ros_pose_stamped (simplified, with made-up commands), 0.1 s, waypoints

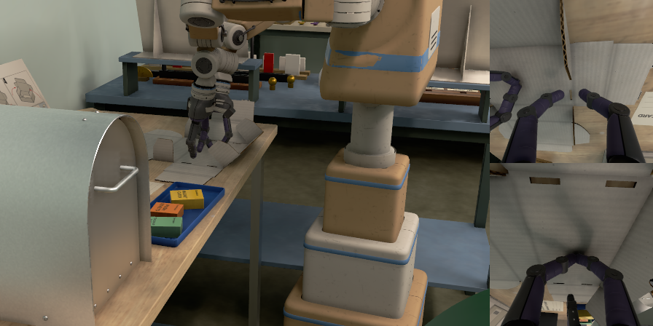R 431 -4 15, 0 33 -94, -100 -4 -1, 0, tips 0 1 142, 0 12 143. L 423 111 45, 15 -8 -99, -3 100 -8, 22, tips 0 20 145, 0 -19 146. Base. Camera -249 1589 580, 32 -89 -33, -94 -35 2
right_pose: {position: {x: 0.4308, y: -0.0040, z: 0.0153}, orientation: {x: -0.712, y: 0.682, z: 0.117, w: 0.120}}
right_gripper: {position: 0.0000}
right_thumb: {thumb_x: 0.0000, thumb_y: 0.0007, thumb_z: 0.1415}
right_index: {index_x: 0.0000, index_y: 0.0119, index_z: 0.1425}
left_pose: {position: {x: 0.4226, y: 0.1107, z: 0.0446}, orientation: {x: -0.018, y: 0.996, z: -0.039, w: 0.076}}
left_gripper: {position: 0.0223}
left_thumb: {thumb_x: 0.0000, thumb_y: 0.0200, thumb_z: 0.1455}
left_index: {index_x: 0.0000, index_y: -0.0190, index_z: 0.1459}
base: {forward: 0.0000, left: 0.0000, turn_left: 0.000}

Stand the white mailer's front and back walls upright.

right_pose: {position: {x: 0.4257, y: -0.0055, z: 0.0050}, orientation: {x: -0.712, y: 0.683, z: 0.116, w: 0.116}}
right_thumb: {thumb_x: 0.0000, thumb_y: 0.0091, thumb_z: 0.1382}
right_index: {index_x: 0.0000, index_y: -0.0003, index_z: 0.1379}
left_pose: {position: {x: 0.4812, y: 0.1119, z: 0.0566}, orientation: {x: -0.014, y: 0.985, z: -0.025, w: 0.168}}
left_gripper: {position: 0.0237}
left_thumb: {thumb_x: 0.0000, thumb_y: 0.0201, thumb_z: 0.1450}
left_index: {index_x: 0.0000, index_y: -0.0197, index_z: 0.1461}
base: {forward: -0.0002, left: 0.0000, turn_left: 0.000}
